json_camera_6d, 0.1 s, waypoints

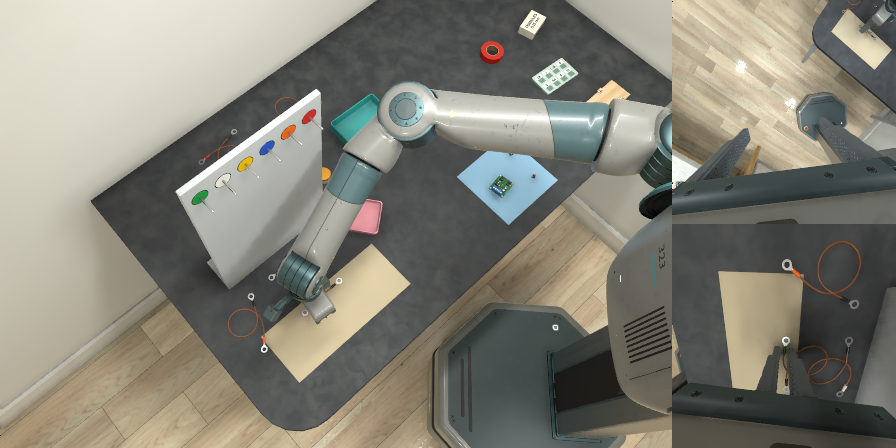R -49 179 1309, 5 35 94, -58 -76 31, 15. L 226 447 676, -1 38 92, 7 -92 38, 128. Base. Camera 1294, 1 -39 -92
{"right": {"position": [-0.049, 0.179, 1.309], "rotation": [-0.816, 0.555, -0.162, -0.576, -0.755, 0.312], "gripper": 0.015}, "left": {"position": [0.226, 0.447, 0.676], "rotation": [-0.997, -0.069, 0.018, 0.071, -0.921, 0.383], "gripper": 0.128}, "base": [0.000, 0.000, 0.000]}

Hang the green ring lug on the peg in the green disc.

{"right": {"position": [-0.050, 0.180, 1.311], "rotation": [-0.809, 0.562, -0.171, -0.586, -0.752, 0.301], "gripper": 0.000}, "left": {"position": [0.225, 0.447, 0.676], "rotation": [-0.997, -0.070, 0.017, 0.071, -0.920, 0.384], "gripper": 0.128}, "base": [0.000, 0.000, 0.000]}
